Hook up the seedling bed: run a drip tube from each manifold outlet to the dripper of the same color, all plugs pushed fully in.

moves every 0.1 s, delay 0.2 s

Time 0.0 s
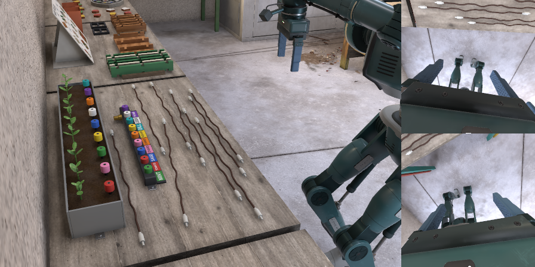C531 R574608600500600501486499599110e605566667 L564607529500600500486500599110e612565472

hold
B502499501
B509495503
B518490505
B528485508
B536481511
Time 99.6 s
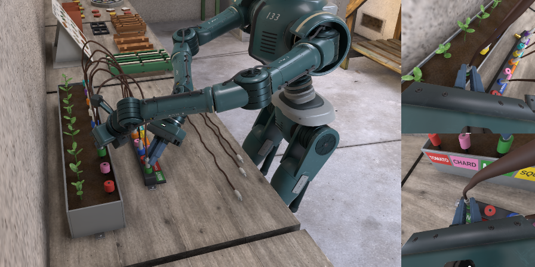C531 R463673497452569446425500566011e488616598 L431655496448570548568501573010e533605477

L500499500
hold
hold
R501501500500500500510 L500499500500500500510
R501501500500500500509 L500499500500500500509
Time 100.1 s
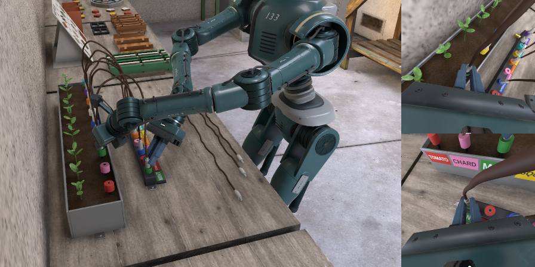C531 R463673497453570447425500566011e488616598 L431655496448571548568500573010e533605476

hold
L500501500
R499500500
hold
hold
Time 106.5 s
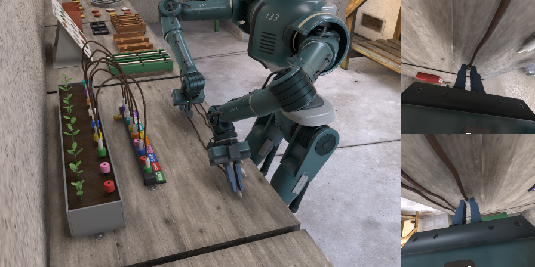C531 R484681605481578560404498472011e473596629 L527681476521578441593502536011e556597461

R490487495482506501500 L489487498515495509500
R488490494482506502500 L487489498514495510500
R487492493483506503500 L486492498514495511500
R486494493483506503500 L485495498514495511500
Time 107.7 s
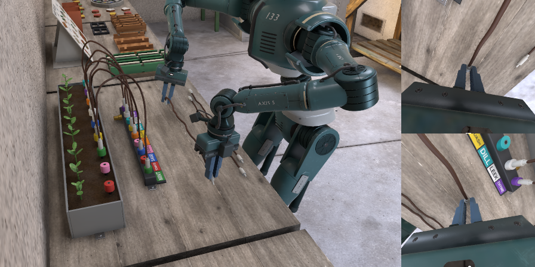C531 R468670592477597490403478510011e477591667 L507667475483598501579514559011e587593454

R488496474483509503500 L477476501513495510500
R491495473483509503500 L477473502512495510500
R495494470484510503500 L476470504512495509500
R498493468484511502500e496513487 L474469505513495509500
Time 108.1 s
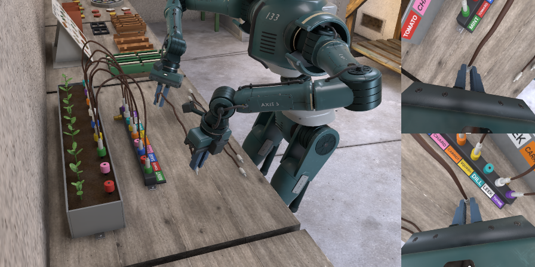C531 R462669582469590470407478528011e478596669 L497658475467593518573514567011e588593454

R498491465485512501500e494511481 L466472505512494508500
R498491462486513500500 L458477504511493507500e476495501
R498491460487514500500 L451485502511493506500e466494503
R498490458488514500500 L446492500510492506500e458496506
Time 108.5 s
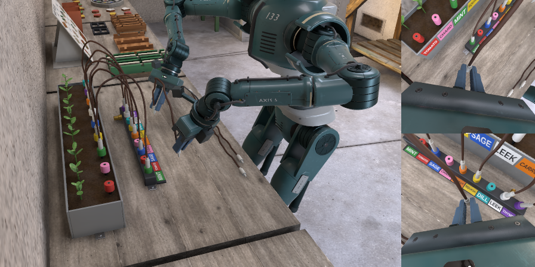C531 R461666568461580455413484548011e476601663 L485645477453583530565510575011e585593454

R495491457490515499500 L444498498508492504500
R492492457492515498500 L443499498506492503500
R486497461494513499500 L444503498504493502500
R481503468497511500500 L449508498502494502500
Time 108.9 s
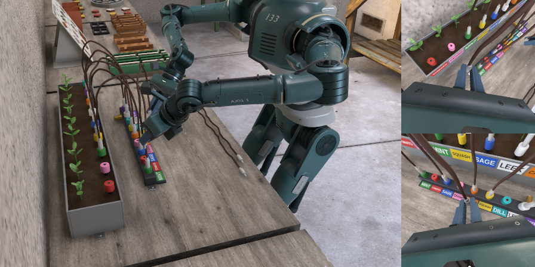C531 R459662550451573452426495567011e473608648 L462640477443574536556503583011e568591457

R481509478498506500500 L461515499501496501500
R485513486e503505485 L475520499
R492513494 L489518499
R498509498 L497513499
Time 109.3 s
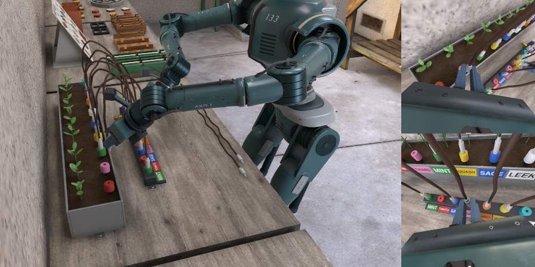C531 R452663535445571456437500578011e474612633 L440643476439571535549500587011e549596464

hold
L500502500
R500500501
hold
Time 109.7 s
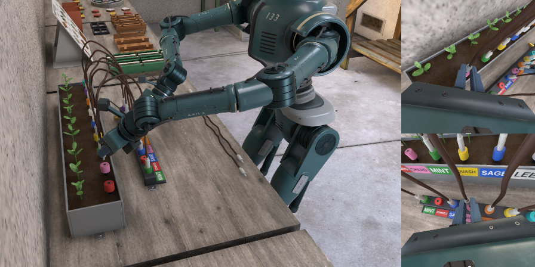C531 R450667534445570455437500578011e475614631 L437649476438571534549500587011e545599466

hold
R501502500 L501502500
R501505500 L501504499
R501507500 L501506499
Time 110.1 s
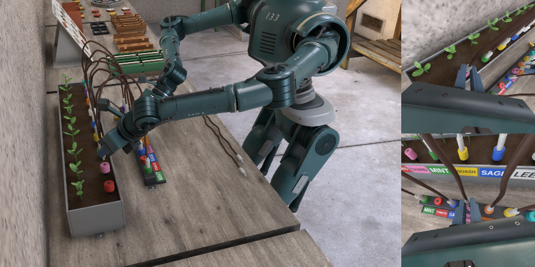C531 R450667534445570455437500578011e475614631 L437649476438571534549500587011e545599466

R501508500 L500508499
R501511500 L500511500
R500512500 L500512500
R500508500 L500508500
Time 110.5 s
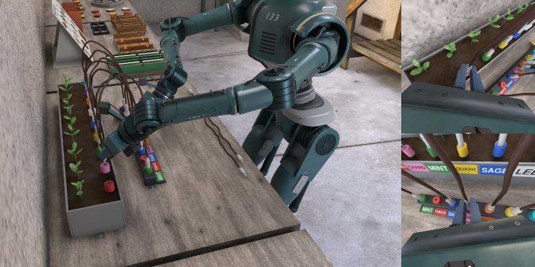C531 R450669534445570455437500578011e475615631 L438651475438571534549500587011e545600466

hold
hold
L500506500
R499507500 L500506500
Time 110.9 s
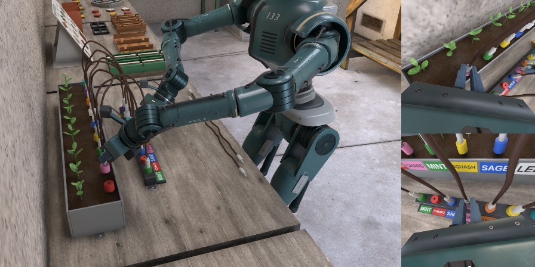C531 R451671534444569455437500578011e476617631 L438653475437570534548501587011e545602467

R500511500502500498500 L500509500499500498500
R500516500503500497500 L500514500499500497500
R500521500 L500519500499501496500
R500524500502500496500 L501523500499501496500e494504504
R500527500503500495500 L501526500
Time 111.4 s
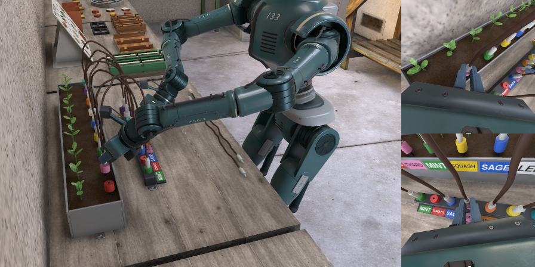C531 R451672534444570455437500578011e476617631 L438654475437570534548501588010e545602467

R500529500 L501525500499501495500
R500530500 L501525500
R500526500e502504496 L501523500
R500517500503500496500e500499498 L500516500500501496500
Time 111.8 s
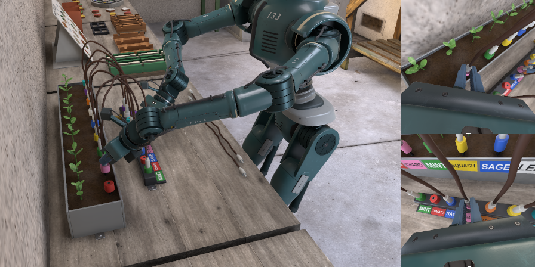C531 R451673534444569455437500578011e476618630 L438655475437570533548502588011e544602467

R500509500502500497500 L500508500500501497500
R500504500502500498500 L500504500500500498500
R500501500 L500500500500500499500
R500500500501500499500
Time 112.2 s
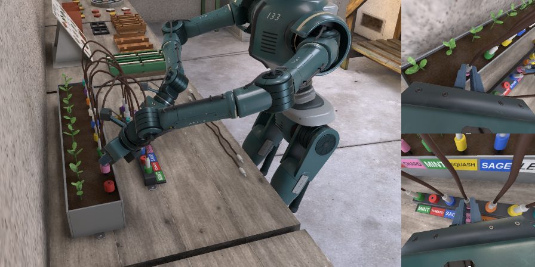C531 R450673534444569455437500578011e476618630 L438655475438570534549501587011e544602467

L500499500
hold
hold
R500500500500500500510 L500499500500500500510
R500500500500500500509 L500499500500500500508
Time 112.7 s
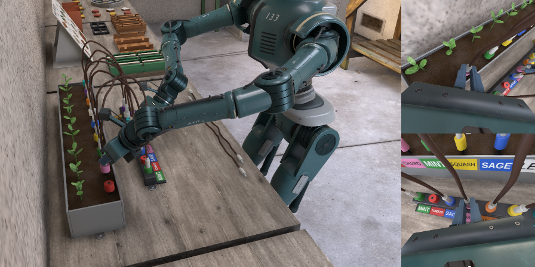C531 R450673534445570455437500578011e476617631 L438655475438571534549500587011e545602467

hold
hold
hold
hold
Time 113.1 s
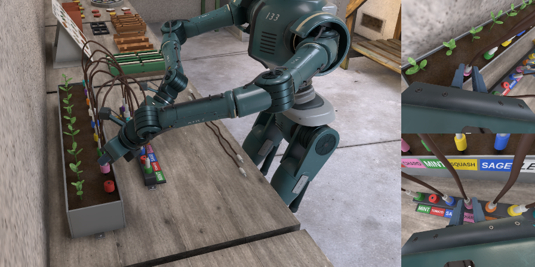C531 R450673534445570455437500578020e476617631 L437655475438571534549500587019e545601467

R508495507 L510493495
R517490514501499499500 L519485488
R523486519505497498500 L526479481
R525485520509495497500e495481510 L528479480499501499500
R525485521513493496500e495477506 L531482481495503495500
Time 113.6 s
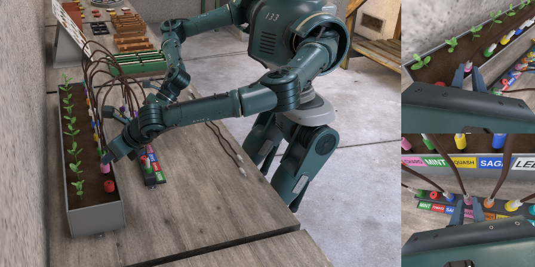C531 R454671537445571456437500578020e475617634 L442652473438571534549500587019e549600464

R525486521515492496500e495476505 L534487487490505491500
R524487522516491495500e496477504 L536491496488506489500e519478494
R523487522516490495500e498479501 L537495503487506489500
R522489524516491495500e498481504 L537497507487506489500
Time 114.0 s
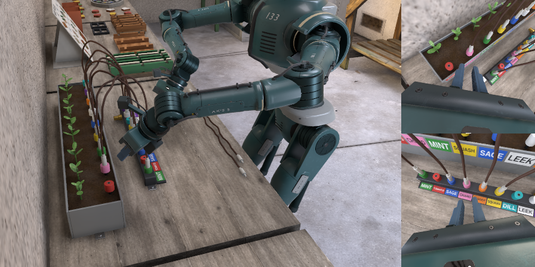C531 R465664546453580463430491570020e473608637 L455644465444577531552504585019e560594459

R521492526516491495500e499484503 L537499509487506489500
R518495528516491495500e499484505 L537500511488505489500
R516497530516491495500 L536501513488505490500
R514500532516491494500 L535503515488506489500
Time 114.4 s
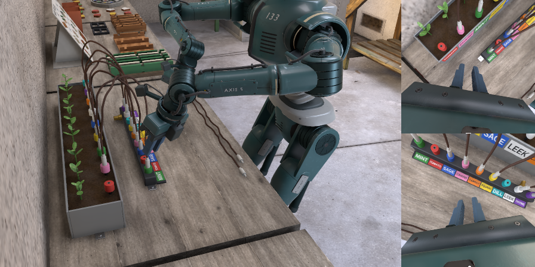C531 R474659556463590477420481556020e472600639 L471642468460590518561511579019e568586457

R512503532516491494500 L534503516488506489500
R508505532516491495500 L533505517487506489500
R507507532516491495500 L532507519487506489500
R507508532516491495500 L530509520488506489500e493491503
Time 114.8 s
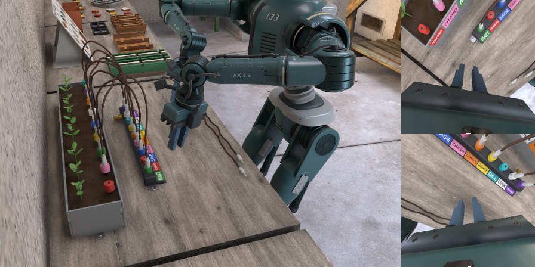C531 R480659568471595493412477542020e472595642 L485643474474596506568514572019e573583457

R506508532515491495500 L529511521488506489500
R506507532515492496500 L529511522488506489500
R507507532516492496500 L528512523488506489500
R506507532516491495500 L528512523488505490500
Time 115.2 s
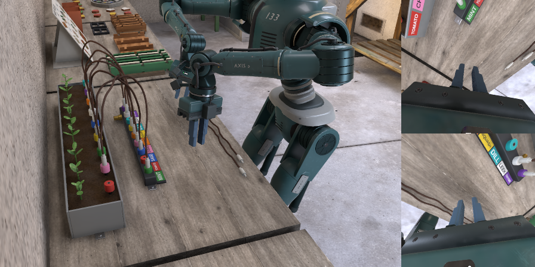C531 R483662582478597512406475523020e472594645 L499646482490599488576515563019e571580457

R506508532516491495500 L528512523488505490500e473491511
R506508532515491495500 L527512523488506489500
R507507531515491495500e500500501 L527512523488506489500
R506507531516491495500e500497496 L527513523488506489500
